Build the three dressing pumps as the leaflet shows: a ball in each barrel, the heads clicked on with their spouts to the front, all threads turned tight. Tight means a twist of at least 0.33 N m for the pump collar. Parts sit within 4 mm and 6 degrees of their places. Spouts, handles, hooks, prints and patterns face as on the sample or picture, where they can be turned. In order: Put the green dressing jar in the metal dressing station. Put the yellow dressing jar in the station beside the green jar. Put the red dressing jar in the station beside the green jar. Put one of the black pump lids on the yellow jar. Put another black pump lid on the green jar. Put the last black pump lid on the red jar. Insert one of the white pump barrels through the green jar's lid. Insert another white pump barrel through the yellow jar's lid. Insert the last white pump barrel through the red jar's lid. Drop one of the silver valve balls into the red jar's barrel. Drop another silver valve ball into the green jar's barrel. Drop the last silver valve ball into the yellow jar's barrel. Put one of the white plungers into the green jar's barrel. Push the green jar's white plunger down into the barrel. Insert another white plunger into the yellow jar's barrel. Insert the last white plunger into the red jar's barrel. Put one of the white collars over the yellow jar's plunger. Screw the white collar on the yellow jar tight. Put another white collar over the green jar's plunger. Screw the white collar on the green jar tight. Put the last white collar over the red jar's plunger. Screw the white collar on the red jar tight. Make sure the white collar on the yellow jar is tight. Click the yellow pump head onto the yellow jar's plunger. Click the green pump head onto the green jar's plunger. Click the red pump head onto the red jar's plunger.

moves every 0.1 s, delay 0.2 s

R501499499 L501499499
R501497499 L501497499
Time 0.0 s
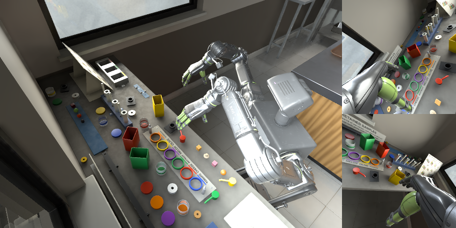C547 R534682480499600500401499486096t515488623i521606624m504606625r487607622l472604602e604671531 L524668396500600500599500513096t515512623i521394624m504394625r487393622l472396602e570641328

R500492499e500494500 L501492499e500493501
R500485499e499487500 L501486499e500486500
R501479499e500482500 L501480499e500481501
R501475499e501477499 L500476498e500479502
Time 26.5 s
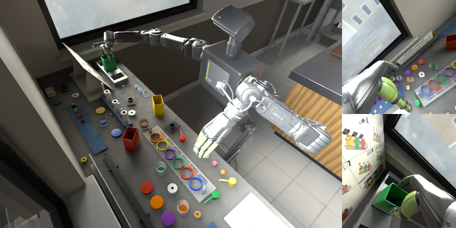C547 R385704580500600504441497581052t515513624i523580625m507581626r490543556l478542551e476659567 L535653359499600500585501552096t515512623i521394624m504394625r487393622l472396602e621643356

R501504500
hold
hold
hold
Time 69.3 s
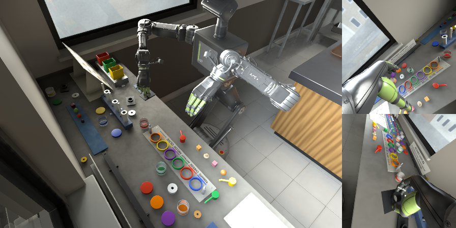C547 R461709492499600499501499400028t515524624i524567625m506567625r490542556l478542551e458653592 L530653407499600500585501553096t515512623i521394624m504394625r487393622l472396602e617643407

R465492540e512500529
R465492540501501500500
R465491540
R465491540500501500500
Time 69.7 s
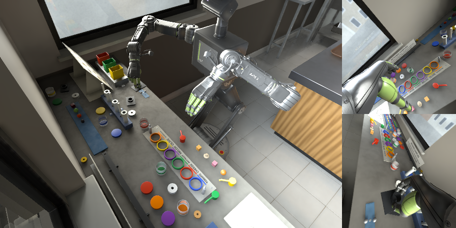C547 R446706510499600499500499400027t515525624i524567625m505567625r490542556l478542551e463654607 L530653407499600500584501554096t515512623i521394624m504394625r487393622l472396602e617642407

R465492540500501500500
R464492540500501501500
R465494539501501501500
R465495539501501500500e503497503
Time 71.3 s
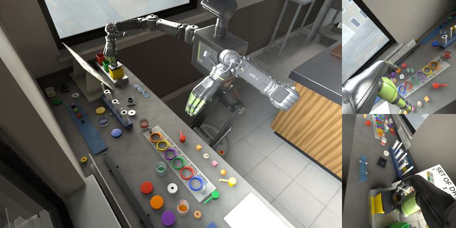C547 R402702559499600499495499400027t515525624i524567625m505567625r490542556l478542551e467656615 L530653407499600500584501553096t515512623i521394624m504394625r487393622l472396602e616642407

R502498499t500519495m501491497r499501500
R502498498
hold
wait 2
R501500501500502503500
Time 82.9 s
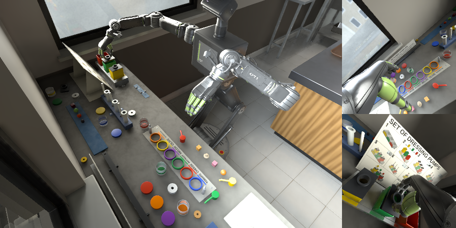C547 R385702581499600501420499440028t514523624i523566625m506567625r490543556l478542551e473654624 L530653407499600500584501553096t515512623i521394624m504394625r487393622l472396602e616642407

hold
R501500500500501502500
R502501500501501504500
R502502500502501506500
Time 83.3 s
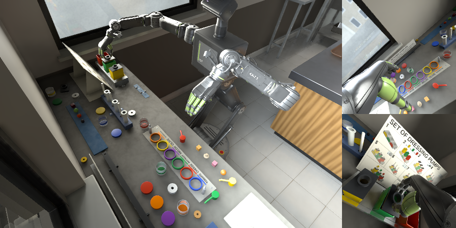C547 R385702580498600501420499440028t514523624i523566625m506567625r490543556l478542551e473654624 L530653407499600500584501553096t515512623i521394624m504394625r487393622l472396602e616642407

R502502499502501506500
R502502499501501503500
R502502499
R504501499
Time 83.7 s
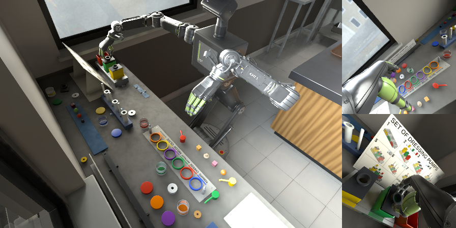C547 R385703580491600503419495441028t514523624i523566625m506567625r490543556l478542551e475655626 L530653407499600500585501553096t515512623i521394624m504394625r487393622l472396602e616642407

R506500499
R504500500499500498500
R501502501498500495500
R498503501498500494500
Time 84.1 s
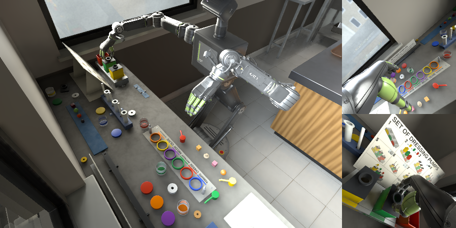C547 R386704580491600503419494442028t514523624i523566625m506567625r490543556l478542551e476655627 L530653407499600500584501553096t515512623i521394624m504394625r487393622l472396602e616642407

R498504500499500495500
R499502500499500497500
hold
hold
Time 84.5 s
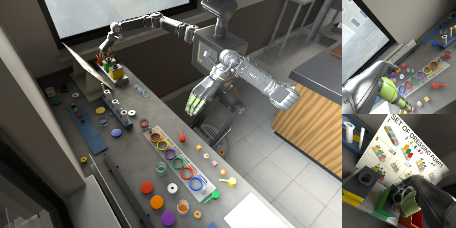C547 R385706580498600501419499442028t514523624i523566625m506567625r490543556l478542551e474655624 L530653407499600500584501553096t515512623i521394624m504394625r487393622l472396602e616642407

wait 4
Rt501510498i500495499m500495499
R501498500t500499500i500499500m500499500
R501496501t500498500i500502500m500502500
R501495500t500496500i499504500m500504500
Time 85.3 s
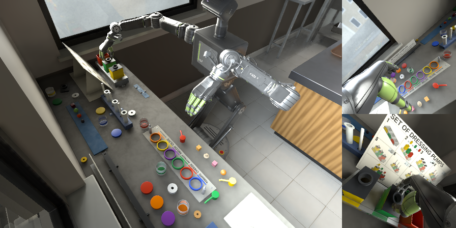C547 R385706580499600500419499442029t514523624i524566625m506567625r490543556l478542551e473655624 L530653407499600500584501553096t515512623i521394624m504394625r487393622l472396602e616642407

R501495500t500492500i500512500m500512500r500499502l500499501
Rr500498506l501497503
Rt501496500m500506500r500499504l501498505
Rt501500500r500497504
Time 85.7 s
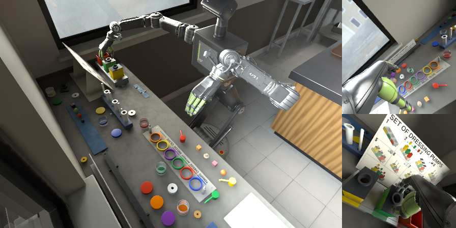C547 R385705580499600500419500442044t514516624i523575625m506576626r490542557l478541551e473655624 L530653407499600500585501553096t515512623i521394624m504394625r487393622l472396602e616642407

Rr500499505l500500502
Rl500500502
Rr500501503
Rr500500502l500500502 Lr500502500
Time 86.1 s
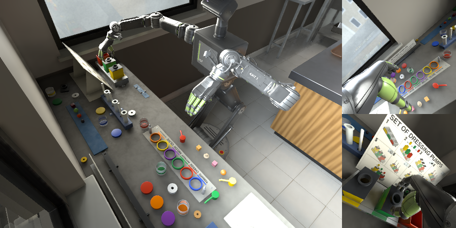C547 R385705580499600500419500442049t515515624i524579625m506579626r490540563l478539556e473655624 L530653407499600500585501553096t515512623i521394624m504394625r487393622l472396602e616642407

Li501500500m501500500r500520501l501508504
Rl500500502 Li502500500r501552487l503537506
Li502500500m502500500r502562457l507561486
Lr502541447l506553460
Ll504526456
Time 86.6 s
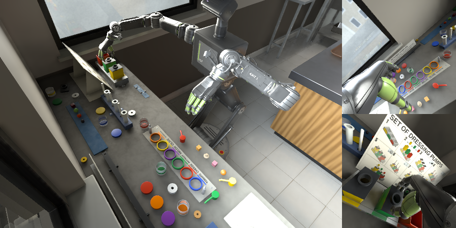C547 R385705580499600500419500442049t515515624i524579625m506579626r490540566l478539558e473655624 L530653407499600500584501553096t515512623i522395624m505394625r488419621l473409608e616642407

Lr501501488l500503474
Lr500500498l500500492
R501497500 L501499499i500503501r500500497l501499495
R501489500 L499501494500503500500t500494502i500506502m500503501
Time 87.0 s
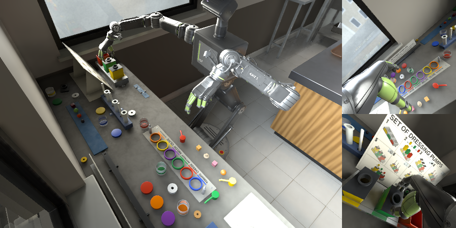C547 R385705580499600500419500442049t515515624i524579625m506579626r490540566l478539559e473655624 L530653407499600500584501553096t515512623i523394624m506394625r490460569l478462565e616642407

R502480499 L496502488500507500500t500496501i501505501m500505500
R507469497 L495503485500508500500t500496501l500500499
R512460493 L495503484500508501500t500496500i500503499m500504499
R523463487 L495504484500509501500t500496501i499500500m500501500
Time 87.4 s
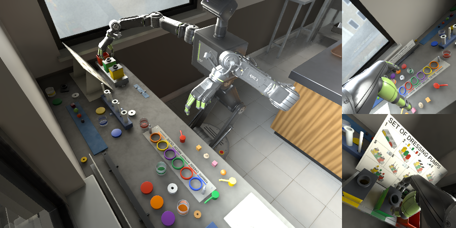C547 R385701580499600500419500442049t515515624i524579625m506579626r490540566l478539559e473654624 L529654405500600500587500549096t515508624i523400626m506397626r490460567l479461560e616643407

R533471482500501500500 L495503484500509501500t500488502i499505501m500505501r500499498l500500498
R539478479 L495503485500509500500t500496500i500503500m500505500r500500499l500501500
R541481477500501500500 L494503485500509500500t500491501i500505501m500506500r500500499l500500499
R541482476 L494503484500509500500t500502498i501501499r500500501l500500501
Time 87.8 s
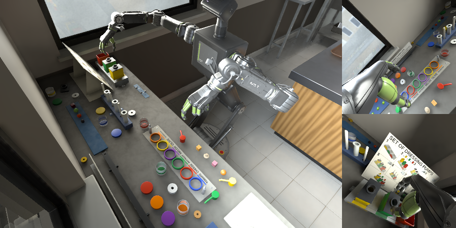C547 R394687575499600500418499442049t515515624i524579625m506579626r490540566l478539559e477652628 L525655398499600500593501537086t515503625i523402626m506400625r490460566l479461559e615644406

R540483476 L494503484500508501500t500500499i501502499m500505500
R540483476500501499500 L494503485500508501500
R541483477 L494503485499509500500t500496500i500504500m500505500
R541482478e501493499 L494503485499509500500i500506500m500504500
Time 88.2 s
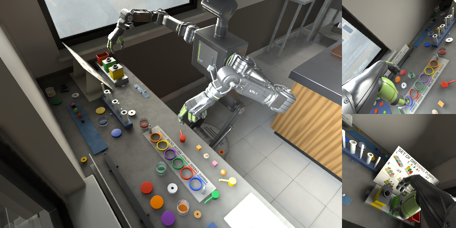C547 R411679564498600500418499443049t515515624i524579625m506579626r490540566l478539559e481653632 L522657391499600501597501524077t515498625i524407626m506407625r490460566l478461559e612645405

R540482478500501500500 L494503485500508500500t500496500i500506500m500505500
R540482477 L494503485500508501500t500496500i500505500m500504500
R540483476 L494503485500509501500t500496500i500506500m500505500
R539483477499500499500 L494503484500509500500t500496500i500504500
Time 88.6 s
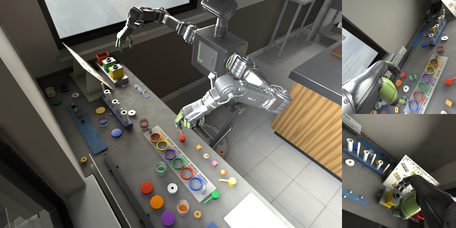C547 R429671554498600500417499445049t515515624i524579625m506579626r490540566l478539559e481650631 L519659384499600501599501511067t515495625i524413625m506413625r490460566l478461560e607644404

R537484479499501499500 L494502485500509500500t500496500i500505500m500505500
R529487485 L494502486499508500500t500496500
R520491490500500500500 L495502488499507500500t500496500
R510495495 L497501494t500494499i500504500m500504499r500500499l501500499
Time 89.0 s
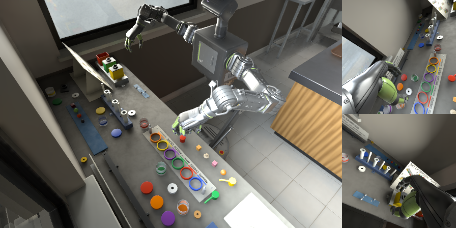C547 R446665543499600500416499446049t515515624i524579625m506579626r490540566l478539559e477646627 L516660377499600501600501497057t515490625i524418625m506418625r490460566l478461560e601644404

Lt500487498i499507499m500507498r500500497l501500497
R501499502 Lt499500500i500499500m500499500r500500501l501500500
Lr500500501l500500501
Lt500506501
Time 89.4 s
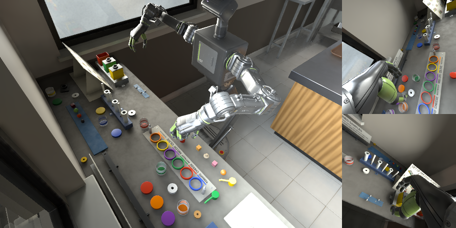C547 R451662540499600500416499446049t515515624i524579625m506579626r490540566l478539559e476644625 L514661373499600501600501491044t515482624i524424625m506424624r490460565l479461559e596644404

L501499500500501500500i500499500
L501499500
R500499501
R500499501
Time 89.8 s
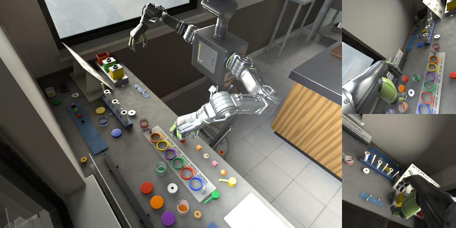C547 R451662540499600500416499446049t515515624i524579625m506579626r490540566l478539559e476644625 L514661373499600500600501491050t515485624i524421625m506420625r490460566l479461559e596644404

hold
hold
B501499498
B504498492
B510496483
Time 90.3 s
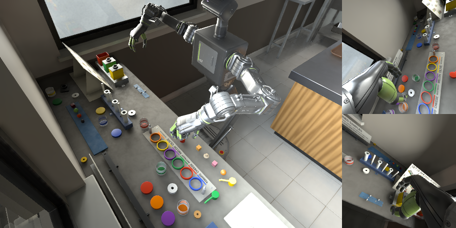C547 R451662540499600500416499446049t515515624i524579625m506579626r490540566l478539559e476644625 L514661373499600500600501490050t515486624i524421625m506420625r490460566l479461559e596644404

B515493473
R497501501 L497500501500500500500 B520491465
B524488457
B528486450
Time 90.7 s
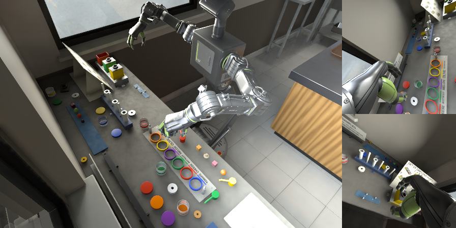C547 R447662547499600500413499451049t515515624i524579625m506579626r490540566l478539559e476644629 L500661376498600501599502484050t515486624i524421625m506420625r490460566l479461559e586644402

B532484443
B535483436
L500498502 B538481431
B540479427
